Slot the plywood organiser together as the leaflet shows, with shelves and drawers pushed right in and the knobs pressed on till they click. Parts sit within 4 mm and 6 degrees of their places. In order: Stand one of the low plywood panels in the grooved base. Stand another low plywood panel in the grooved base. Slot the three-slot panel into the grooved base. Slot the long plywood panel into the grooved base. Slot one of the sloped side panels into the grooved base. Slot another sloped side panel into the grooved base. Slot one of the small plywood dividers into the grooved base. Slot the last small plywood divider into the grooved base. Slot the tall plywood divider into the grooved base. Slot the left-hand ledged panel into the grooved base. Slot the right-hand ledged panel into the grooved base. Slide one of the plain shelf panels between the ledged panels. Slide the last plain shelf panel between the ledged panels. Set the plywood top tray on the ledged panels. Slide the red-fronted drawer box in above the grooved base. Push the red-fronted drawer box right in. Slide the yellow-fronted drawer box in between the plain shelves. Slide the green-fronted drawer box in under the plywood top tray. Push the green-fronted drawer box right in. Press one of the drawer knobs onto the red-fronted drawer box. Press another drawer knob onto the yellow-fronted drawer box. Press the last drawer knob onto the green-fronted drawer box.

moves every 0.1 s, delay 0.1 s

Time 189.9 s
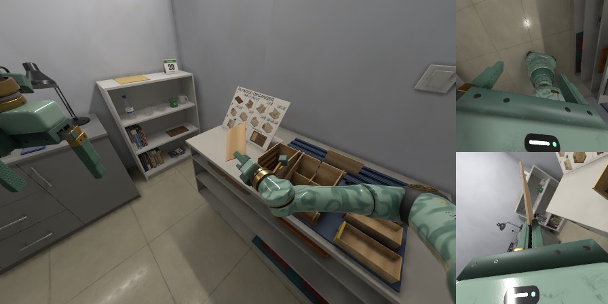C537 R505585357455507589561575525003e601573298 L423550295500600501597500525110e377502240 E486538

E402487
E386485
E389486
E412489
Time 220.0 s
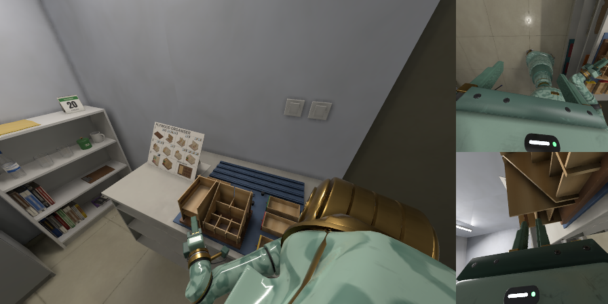C533 R466635338470510595510599493016e549615304 L391552242499600500563500578110e393502169 E449533

R524477519491492487500
R522476527490493486500
R520476534490493485500
R518477539490493485500e522450541
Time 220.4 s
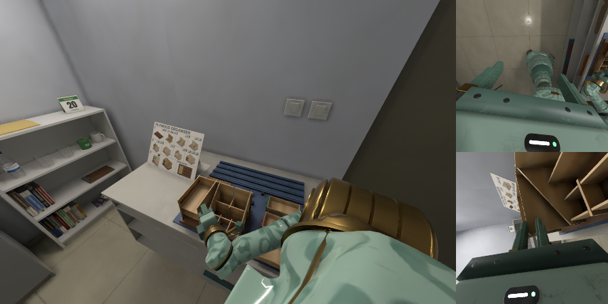C533 R476625347464530588531593481016e563603317 L391552242499600500563500578110e393502169 E449533

R515480544490494486500e517444542
R513483546489495486506e513442537
R512488546488495486500
R510493544487495486500
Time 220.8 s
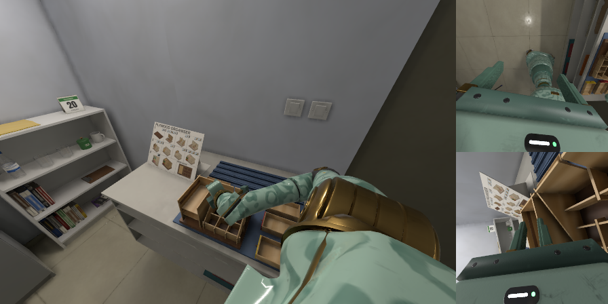C533 R482618366465550579551581471022e570580334 L391552242499600500563500578110e393502169 E449533

R509498542487496487500
R508503539486496488500
R508507534485496488500
R508511529485496489500
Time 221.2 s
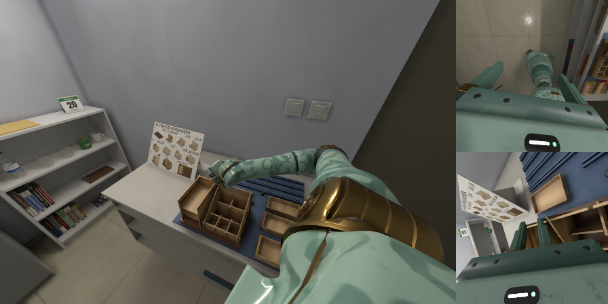C533 R485618382471568567565565462022e572565340 L391552242499600500563500578110e393502169 E449533

R508514525485495489500
R508517521485495490500
R508519518485495490500
R509522515485495490500
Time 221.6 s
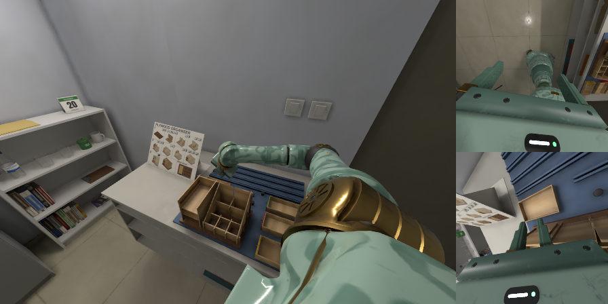C533 R489623393480585549577544454022e567566343 L391552242499600500563500578110e393502169 E449533

R510524512484494490500
R510525509484494491500
R510526506485494491500
R511529504486494491500
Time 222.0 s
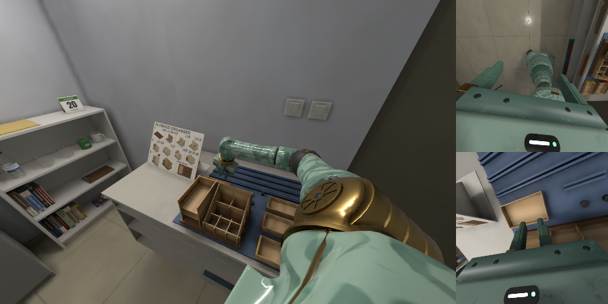C533 R494635399491597523586519452022e558571344 L391552242499600500563500578110e393502169 E449533

R511533503486494492500
R510535501487495493500
R507531499491497495500
R504523499496498497500
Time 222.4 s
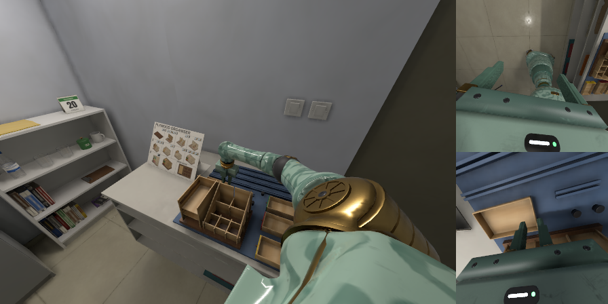C533 R498649399500600501591500458022e545577345 L391552242499600500563500578110e393502169 E449533

R503513500
hold
R501500500
hold
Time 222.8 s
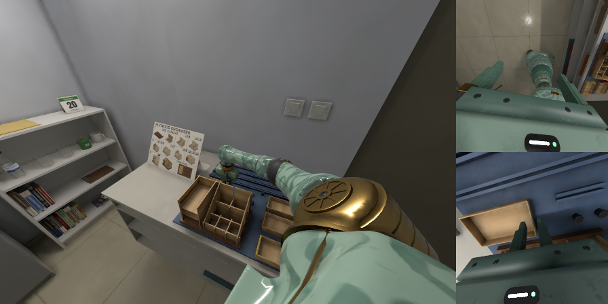C533 R499654399502600499591498459022e540580344 L391552242499600500563500578110e393502169 E449533

hold
R501506500
R502513500501499499500
R501517499
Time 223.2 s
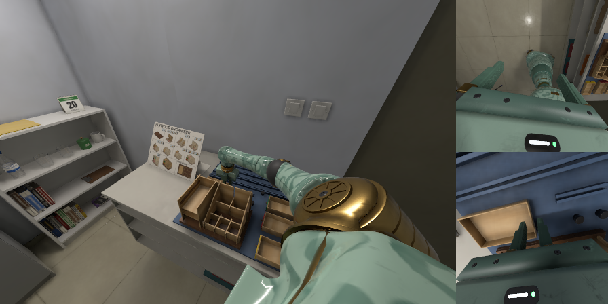C533 R499655399502600500591498459022e540580344 L391552242499600500563500578110e393502169 E449533

R500516499
R501509500
hold
hold
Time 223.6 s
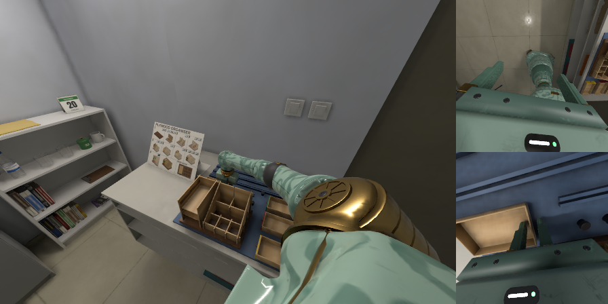C533 R499661399503600500591497460022e537582343 L391552242499600500563500578110e393502169 E449533

R500499500500500500478
hold
hold
hold
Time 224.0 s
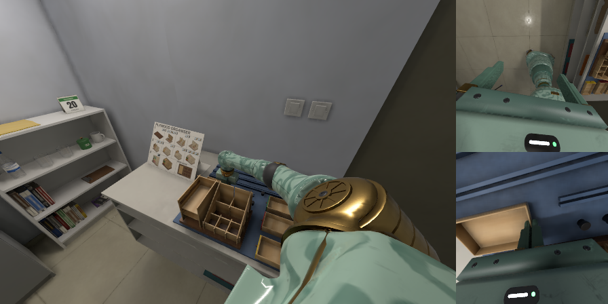C533 R499661399503600500591497460002e537582343 L391552242499600500563500578110e393502169 E449533

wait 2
R501492500500501500500
R500482500500502500500
R498469500500507500500
R497461500500513499500
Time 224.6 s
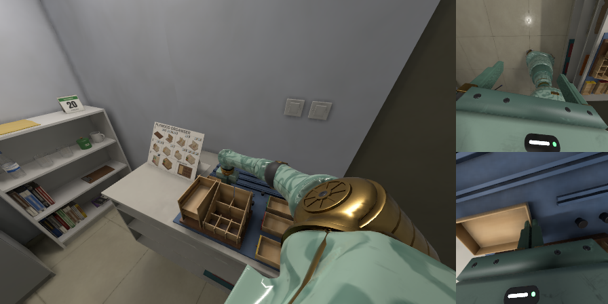C533 R499657399503600501591497458002e539581343 L391552242499600500563500578110e393502169 E449533

R495457500500517499500
R493457498499519499500
R490459496499520499500
R488461493499520500500
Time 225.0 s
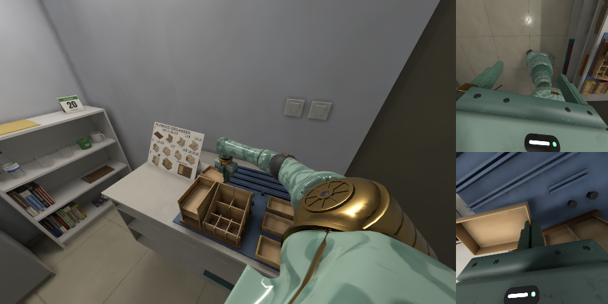C533 R497643399505600501581497442002e543575346 L391552242499600500563500578110e393502169 E449533

R486464490499520500500
R485466487498520500500
R483470485498520500500
R482473483498520500500
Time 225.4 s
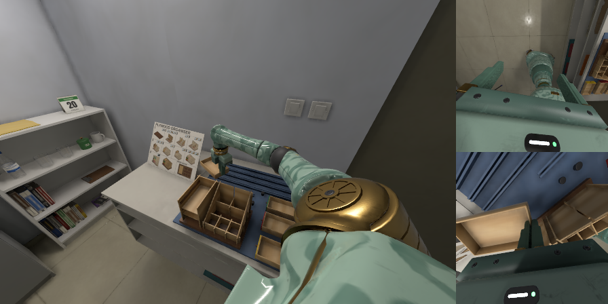C533 R491626395505600499558496419002e542570348 L391552242499600500563500578110e393502169 E449533

R480475479498520501500
R479478476498519501500
R478482473498520500500
R477486471498520500500
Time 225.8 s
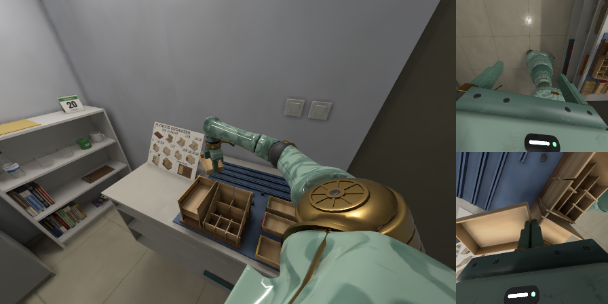C533 R483616388504600497533496406002e541566350 L391552242499600500563500578110e393502169 E449533

R476490468498520500500
R476492466498520499500
R477496464498520499500
R477498463499519499500
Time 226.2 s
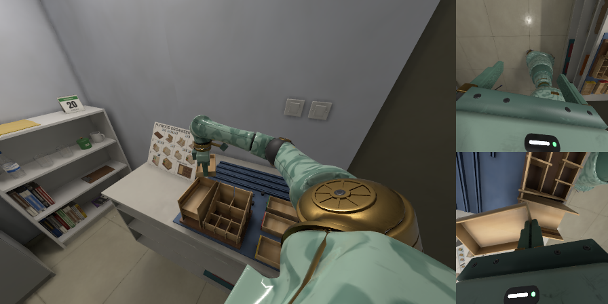C533 R473611375503600494504494400002e538564351 L391552242499600500563500578110e393502169 E449533

R478502462500519498500
R479504462500519497500
R482508464500518497500
R485510468501516498500
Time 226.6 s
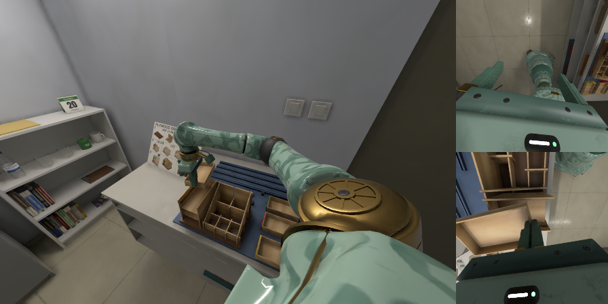C533 R464612360504600494476495403002e532564351 L391552242499600500563500578110e393502169 E449533

R491512478501511499500
R496511489500506499500
R499508495
hold
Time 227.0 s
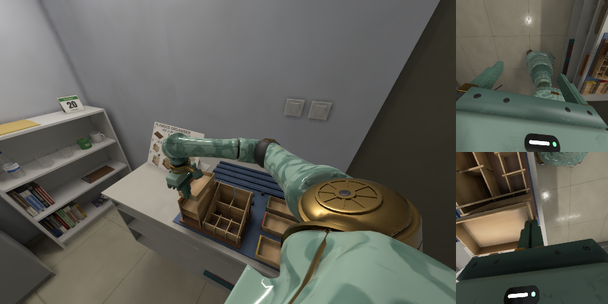C533 R460616351505600495461497408002e528565350 L391552242499600500563500578110e393502169 E449533

hold
hold
hold
R500503501501500501500
R500506501
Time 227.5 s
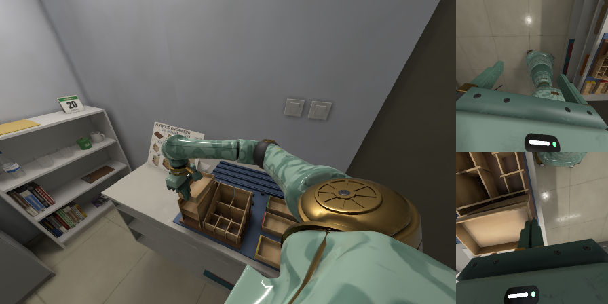C533 R459618350506600494460497409002e528566350 L391552242499600500563500578110e393502169 E449533

R500508501
R499508501
R498505501
R497502501501500501500
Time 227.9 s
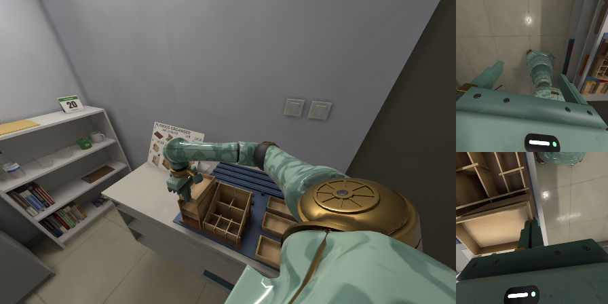C533 R459621351505600495460497409002e528568349 L391552242499600500563500578110e393502169 E449533

R498502500502500503500
R500505500502500504500e508510497
R502506500502500504500e508509497
R502508500502500502500
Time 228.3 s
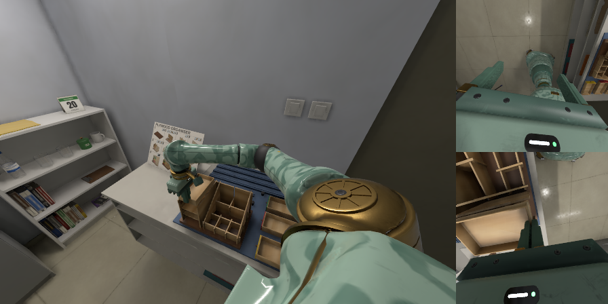C533 R458623351502600497460498409002e529570349 L391552242499600500563500578110e393502169 E449533

R501509500503500500500
R501509500503500499500
R501507500502500499500
R501504499
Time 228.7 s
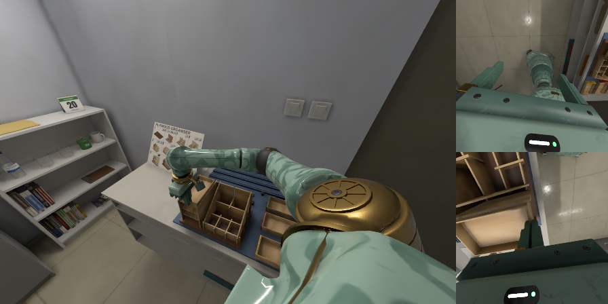C533 R459627351501600500460501408002e531572348 L391552242499600500563500578110e393502169 E449533

hold
R500501500
hold
hold
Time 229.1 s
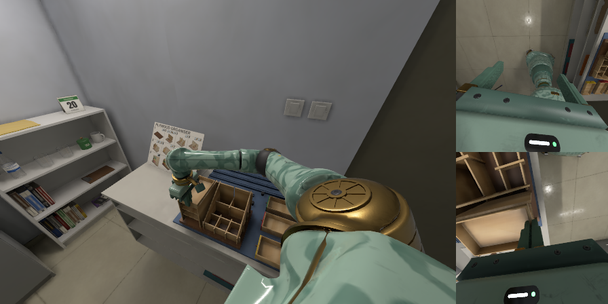C533 R459627351502600501460501408002e530572348 L391552242499600500563500578110e393502169 E449533

R500501500500500500514
hold
hold
hold
